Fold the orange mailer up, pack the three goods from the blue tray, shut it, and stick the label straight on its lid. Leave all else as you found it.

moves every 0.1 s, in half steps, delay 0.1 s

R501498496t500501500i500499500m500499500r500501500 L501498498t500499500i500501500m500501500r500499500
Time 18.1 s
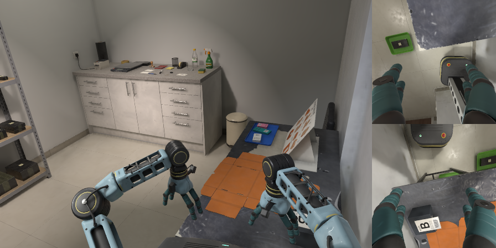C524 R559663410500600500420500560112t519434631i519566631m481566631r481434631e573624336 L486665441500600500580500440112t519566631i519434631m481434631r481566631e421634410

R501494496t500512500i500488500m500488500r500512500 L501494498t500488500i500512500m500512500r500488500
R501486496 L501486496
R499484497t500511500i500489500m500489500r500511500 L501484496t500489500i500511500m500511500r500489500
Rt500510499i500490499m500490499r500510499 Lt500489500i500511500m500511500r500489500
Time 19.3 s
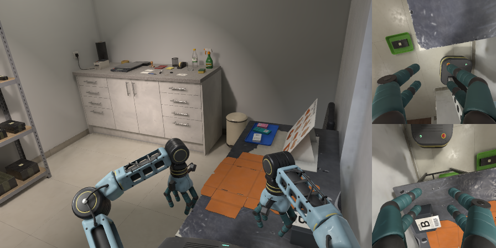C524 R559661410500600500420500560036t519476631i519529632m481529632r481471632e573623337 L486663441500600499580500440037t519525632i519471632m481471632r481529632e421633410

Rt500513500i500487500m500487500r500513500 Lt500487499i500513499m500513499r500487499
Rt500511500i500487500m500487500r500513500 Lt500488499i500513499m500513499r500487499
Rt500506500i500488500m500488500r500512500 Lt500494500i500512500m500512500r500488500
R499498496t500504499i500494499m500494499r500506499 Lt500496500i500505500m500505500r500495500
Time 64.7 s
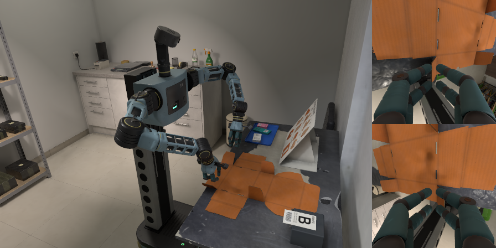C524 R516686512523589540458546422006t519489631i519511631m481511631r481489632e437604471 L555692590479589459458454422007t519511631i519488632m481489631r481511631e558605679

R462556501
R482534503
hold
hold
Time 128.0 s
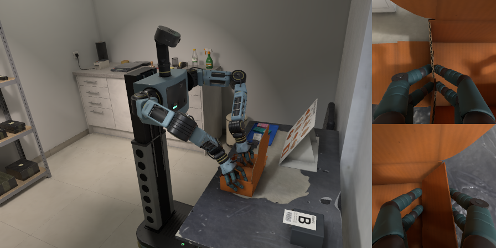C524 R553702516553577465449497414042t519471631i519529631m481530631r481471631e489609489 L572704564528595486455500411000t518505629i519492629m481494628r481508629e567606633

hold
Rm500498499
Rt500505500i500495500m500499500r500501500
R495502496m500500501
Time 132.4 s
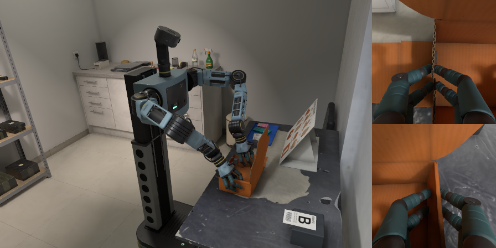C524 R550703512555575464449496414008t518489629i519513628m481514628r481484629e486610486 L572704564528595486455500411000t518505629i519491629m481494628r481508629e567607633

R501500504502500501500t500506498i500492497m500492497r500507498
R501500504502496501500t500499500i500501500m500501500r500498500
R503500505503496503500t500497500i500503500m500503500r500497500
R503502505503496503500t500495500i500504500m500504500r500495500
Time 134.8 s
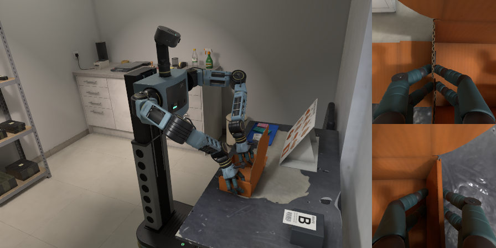C524 R551707512542587474452497412015t519484630i519515629m481515629r481479630e485610485 L572704564528595486455500411000t518505629i519492629m481494628r481508629e567606633

R495500494i500487495m500488495r500514495
R495500494t500509496i500486494m500487495r500515495
Rt500510496i500486494m500487494r500516494
R497498497t500511496i500485494m500486494r500517494
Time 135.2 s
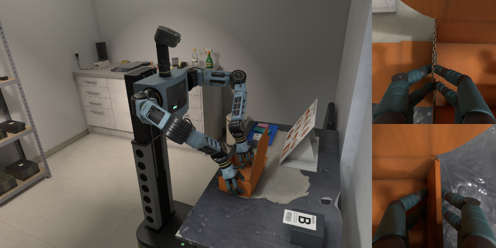C524 R551707511542587474452497412012t519484629i519513629m481513629r481481629e485610485 L572704564528595486455500411000t518505629i519492629m481494628r481508629e567606633

Rt500511495i500484492m500485493r500517493
Rt500512495i500484492m500485493r500518493
Ri500483491m500484492r500518492
Rt500512495m500484492r500518493
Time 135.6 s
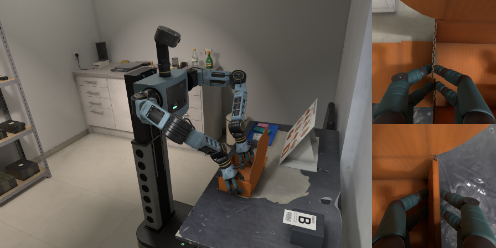C524 R550707510542587474452497413008t518487628i519511627m481511628r481485628e485610485 L572704564528595486455500411000t518505629i519491629m481494628r481508629e567606633

Rt500512494i500483491m500484491
Rt500512494i500483491m500484492r500516493
Rt500513494i500482491m500482491r500517493
Rt500513493i500480489m500481490r500518492
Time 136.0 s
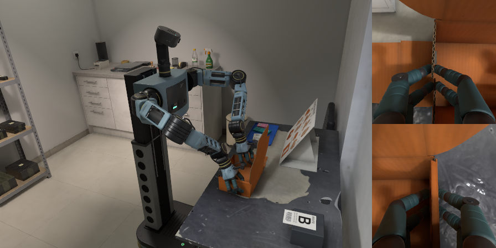C524 R550707510542587474452497412006t518487628i519510627m481510627r481486628e485610485 L572704564528595486455500411000t518505629i519491629m481494628r481508629e567606633

Rt500514493m500481489r500519491
Rt500515493i500479488m500480489
R499500502497500495500t501515492i500478487m500479488r500520490
R500498500495498488500
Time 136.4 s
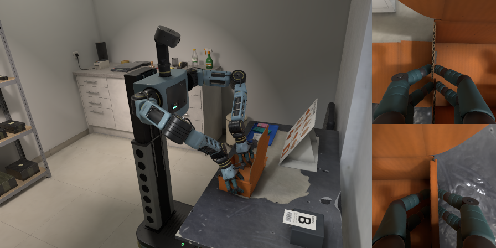C524 R550707510543586473452497412005t518488628i519509627m481509627r481487627e485610485 L572704564528595486455500411000t518505629i519491629m481494628r481508629e567606633

R500498500493498483500t501514493i500480489m500481490r500518492
R500498500491498481500t500512494i500482490m500483491r500515493
R499500502491500481500t500509496i500487494m500489495r500510497
R499500502491500481500t500505498i500493497m500495498r500503499
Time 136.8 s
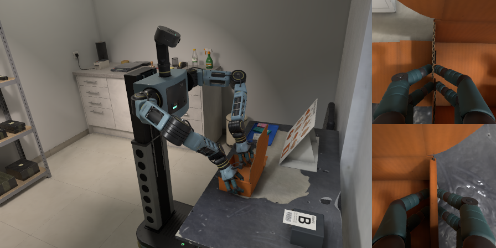C524 R551707510549582471452498412005t519488628i519509627m481509627r481487627e483612484 L572704564528595486455500411000t518505629i519491629m481494628r481508629e567606633

R499500502490500480500i500492496m500494498r500504499
R499504502490500480500t500507497i500489494m500491496r500507498e501520504
R498508512490500478500t500509496i500486492m500488494r500510496e529498522
R495510509488500477500t500510495i500485491m500486493r500511495e566466550
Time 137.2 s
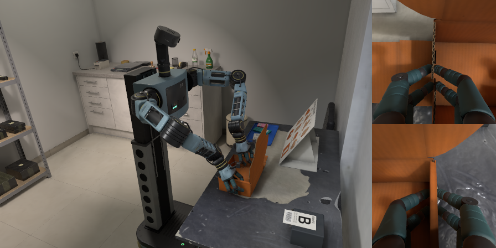C524 R551706510554578469452499412005t519489628i519510628m481510627r481489627e484612484 L572704564529595486455500411000t518505629i519491629m481494628r481508629e567606633

R496510505488500479500t500508496m500485492r500512493e571456556
R499510497r500512494e549478543
Rm500486492e523502522
R499510497m500486493
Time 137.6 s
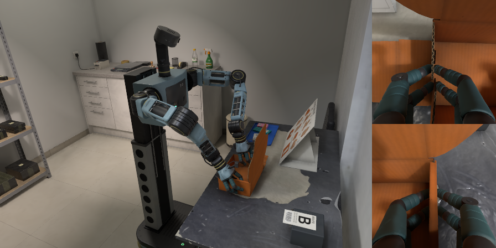C524 R550706511557576468452499412004t518489627i519510628m481510627r481489627e492603490 L572704564528595485455500411000t518505629i519491629m481494628r481508629e567606633

Ri500485492r500511494
hold
Rt500505498i500488494m500489495r500509496
R500514500490502486500t500502499i500492496m500494497r500504498
R500520500t500501500i500496498m500497499r500501500e501542504
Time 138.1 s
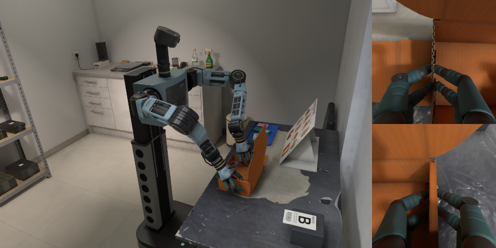C524 R550706511557576468452499412005t518488628i519510628m481510627r481489627e492603491 L572704564528595485455500411000t518505629i519491629m481494628r481508629e567606633

R499524502487504488500t500499500i500498499m500499500r500498500e499550504
R499526502487504488500t500498501i500500499m500501501r500497501e497554503
R497526503487504488500t500498501i500501500m500501501r500496501
Rt500503501i500496500m500497500r500501501
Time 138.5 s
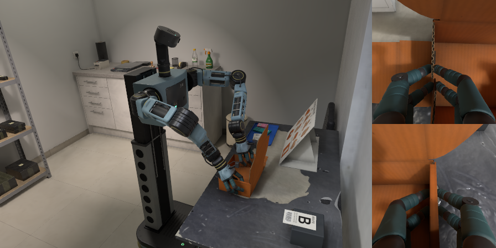C524 R551706511556576467451498413008t518487628i519511628m481511628r481487628e491606490 L572704564528595486455500411000t518505629i519491629m481494628r481508629e567607632

Rt500503500i500496500r500501500
Rm500497499
Rt500502500i500496499m500496499r500501500
Rm500497499
R496520501t500506498i500490497m500491497r500506498 Lt500500501i500507497m500506497r500498499
R496512501t500511495i500483492m500483492r500514494e502534507 Lt500499500i500499500m500499500r500499500
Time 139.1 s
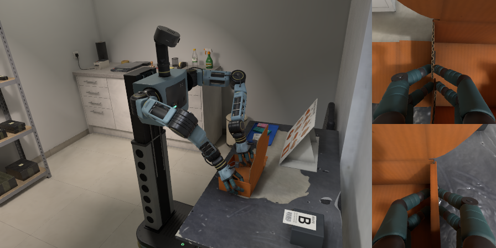C524 R551706511556576467451498413006t518488630i519511629m481511629r481487628e491606490 L572704564528595486455500411000t518505629i519491629m481494628r481508629e567607632

R497506501t500511495i500482492m500482492r500514494e497530501 Lt500502500i500498500m500498500r500502500
R497498503t500511495i500482491r500513494e489534495 Lt500503499i500495500m500496500r500503500
R497496503i500483491 L497484501t500504499i500496500m500496500r500504500
L492450504
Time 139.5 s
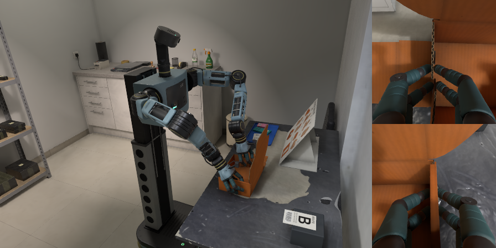C524 R551706511557575466451497413004t518489629i519509629m481510629r481489628e489608488 L572705564528595486455500411004t518508629i519488629m481491628r481511630e567607633

L494422519498502506500t500505501i500499501m500497501
L501410542493504515500t500506501i500499501m500496502r500502500
L520422577487508529500t501505502i500499502m500496503r500502501
L538444613477512545500t501504501i500498501m500496502r500502501
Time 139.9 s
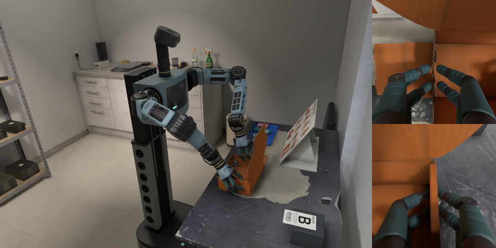C524 R551705511558573464450497413004t518489629i519509629m481509629r481489628e489609488 L572691570522596482453494412013t518514630i519485630m481487629r481515630e568599644

L556476635471514554500r500502501
L566512642464512554500m500498500
L574542638464508549500m500498500
L575566635465504546500
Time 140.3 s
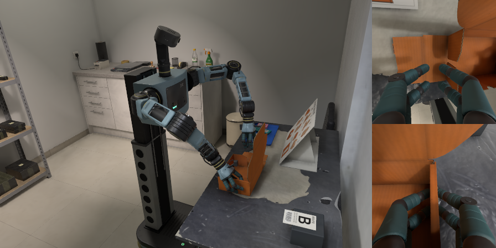C524 R551705511558573464450497413004t518489629i519509629m481509629r481489628e489609488 L580690588494595468452469418016t519516631i519484631m481484630r481516631e562602672

L565562608472502535500
L540540567483500522500
L516516528491500510500
hold
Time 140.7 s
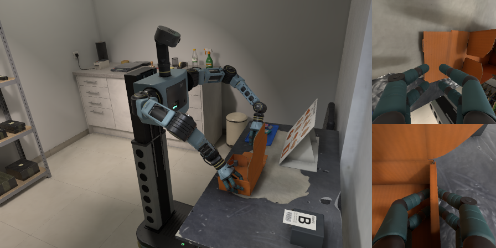C524 R551705511558573464451497413004t518489629i519509629m481509629r481489628e489609488 L590698604476586455460449424017t519517631i519484631m481483630r481516631e559610677

hold
hold
L494532498t500496500i500504500m500503500r500495500
L490558497
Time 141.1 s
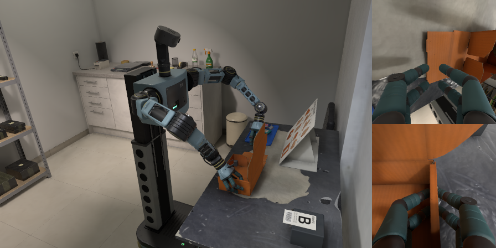C524 R551705511558573464451497413004t518489629i519509629m481509629r481489628e489609488 L590699605476586454460448424015t519516631i519484631m481484630r481516631e559610677

L491568495t500496500i500504500
L493554496t500497500i500503500m500503501
L495532496t499500500i500501500m500500501
Lt500496498i500507497m500506498r500492497
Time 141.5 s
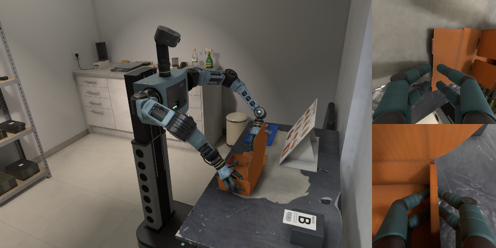C524 R551705511558573464451497413004t518489629i519509629m481509629r481489628e489609488 L589708604476585454460448424007t519512631i519488631m481487631r481511631e560615673

L494504492t500499500i500501500m500502500r500499500
L492502485t500496499i500507498m500506498r500493498
L490498480t500492497i500513494m500513494r500488494
L488498479t500501501i500498501m500498501r500503501e508494488
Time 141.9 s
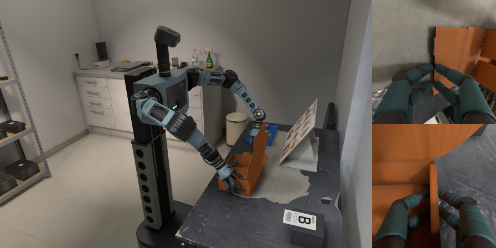C524 R551705511558573464451497413004t518489629i519509629m481509629r481489628e489609488 L588710603476586454460448424000t519509630i519493629m481491630r481507630e560615672

Lm500497502
R500504500 Li500494503
Li500496502m500499502
Li500496502
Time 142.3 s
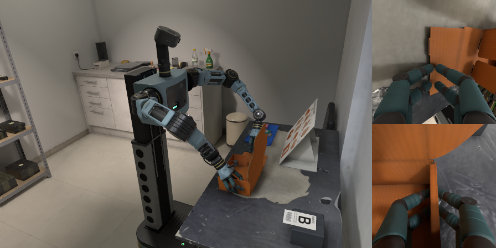C524 R551705511558573464451497413004t518489629i519509629m481509629r481489628e489609488 L587709602476586455460449424003t519510631i519491630m481487631r481510631e561614672

L492506491
Li500496502m500501501
L492494491500500500500m500502501
L491474489i500496502
L488454484503500499500i500496502m500503501
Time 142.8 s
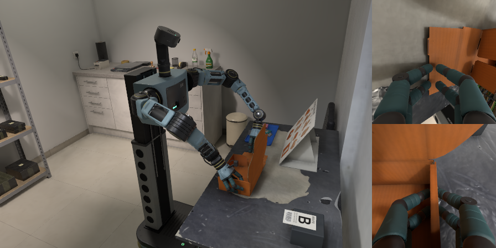C524 R551705511558573464450497413004t518489629i519509629m481509629r481489628e489609488 L587708601476586455459449424006t519510631i519489631m481486632r481510631e561613672

L486438477505500497500m500506499
L481436467510500495500i500501500m500510498
L476440457515500492500i500503499m500513496
L471448447520500490500i500505498m500516495
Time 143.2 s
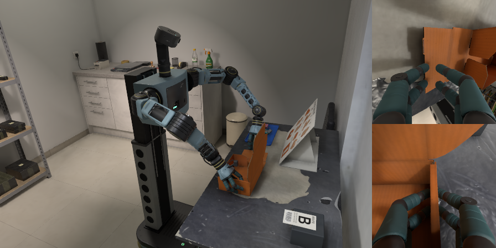C524 R551705511558573464450497413004t518489629i519509629m481510629r481489628e489609488 L585698598479589460458455421010t519511631i519484633m481478635r481510631e561607673

L467456437525500487500i500505498m500519494
L463468432528500486500m500523492
L461480429528500486500m500526491
L477490459508500494500m500528490e512496468
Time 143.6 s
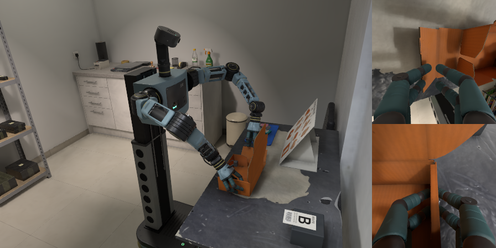C524 R550705511558573464450497413004t518489629i519510629m481510629r481489628e489609488 L581690589486596476455472415005t519511631i519489631m481485631r481510631e565600665

L509498519478498510500m500521492
L539506577450498526500m500504499
L551522604435498534500m500493504
L549542597428498536500m500489505
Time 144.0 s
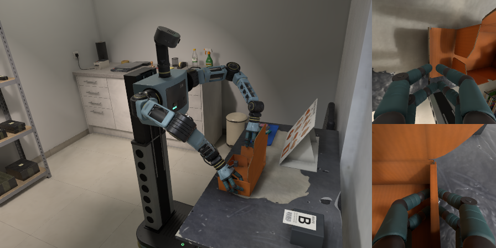C524 R551705511558573464450497413004t518489629i519509629m481510629r481489628e489609488 L582691593479591464457458420005t519511631i519489631m481500626r481513632e561606674

L542556580428498536500m500490504
L531550554439498529500
L520532531459498517500
hold
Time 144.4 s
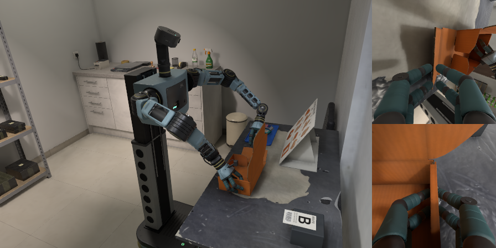C524 R551705511558573464450497413004t518489629i519509629m481509629r481489628e489609488 L589699606463564432471423443005t519511631i519489631m481490631r481511631e557619676

hold
hold
hold
hold
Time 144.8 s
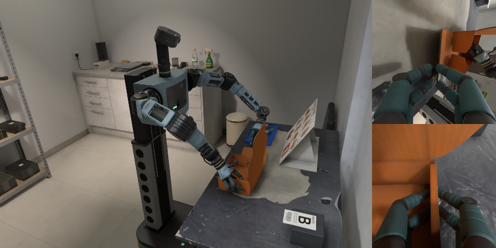C524 R551705511558573464450497413004t518489629i519509629m481509629r481489628e489609488 L590699606463562431471421445005t519511631i519489631m481489631r481511631e557619676

hold
L496498499
L496496499
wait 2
L497498497
hold
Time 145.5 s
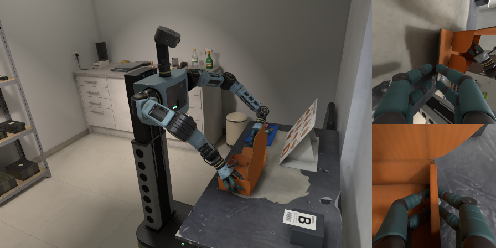C524 R551705511558573464450497413004t518489629i519509629m481509629r481489628e489609488 L589699606463562431471421445005t519511631i519489631m481489631r481511631e557619676

hold
Ri500484492m500483491r500514493 L491506482t500506500i500494500m500494500r500506500
L484514466
L475520452r500505500
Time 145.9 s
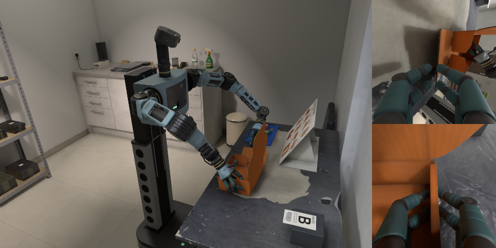C524 R551705511558573464450497413004t518489629i519509629m481509629r481489628e489609488 L588700603463562431471421445014t519516631i519485631m481485631r481516631e557620676

L472522447
L468522442498500499500
L465518437497500501500
L466490441490500505500e505506483
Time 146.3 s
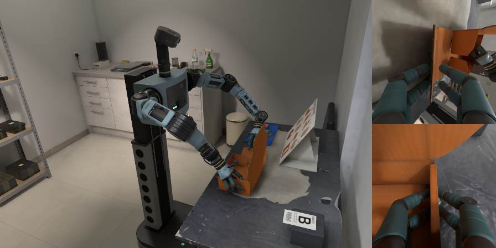C524 R551705511558573464450497413004t518489629i519509629m481509629r481489628e489609488 L584704595463561430471421446017t519517631i519483631m481484631r481517631e558622672

L472458449485500508500
L475434454495500503500
L475424454515500492500
L470428449535502482500
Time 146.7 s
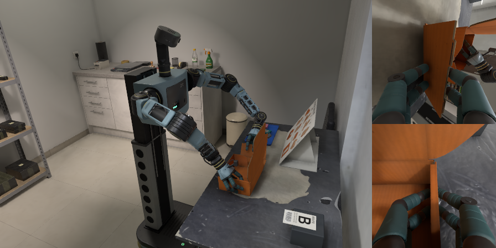C524 R551705511558573464450497413004t518489629i519510629m481509629r481489628e489609488 L579696587462559429472419448018t519517631i519483631m481482631r481517631e559619673

L467436444548502475500
L466448441553500471500e534408452
L467460439556500469500m500502500
L469470440558500468500i500502500e537412396
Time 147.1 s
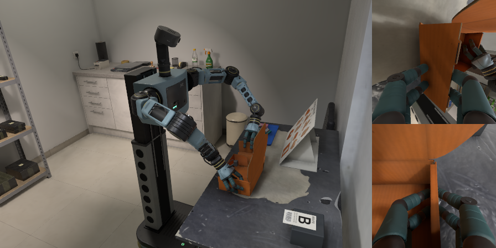C524 R551705511558573464450497413004t518489629i519510629m481509629r481489628e489609488 L574687578472581449462442428018t519517631i519482631m481482631r481517631e564605667

L469478440558500468500e531422375
L469486438559500466500m500503499r500499500e520430355
L467490437559500466500i500503499e508444339
L466498435559500466500e492456324
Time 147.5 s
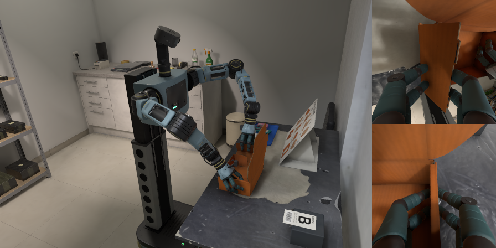C524 R551705511558573464450497413004t518489629i519510629m481509629r481489628e489609488 L570685569488597479454475415018t519517631i519482631m481483631r481517631e568593646

L467502437556500467500
L475502452541500477500
L485500474523500486500
hold
